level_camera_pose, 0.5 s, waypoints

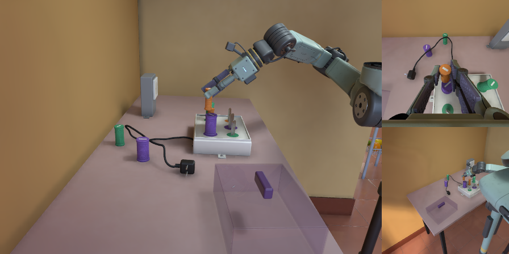R 65 204 851, -76 64 4, 6 1 100, 23. Base. Camera 395, 1 35 94, 100 -3 0
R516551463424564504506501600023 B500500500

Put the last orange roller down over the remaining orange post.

R537553496424565509513501599017
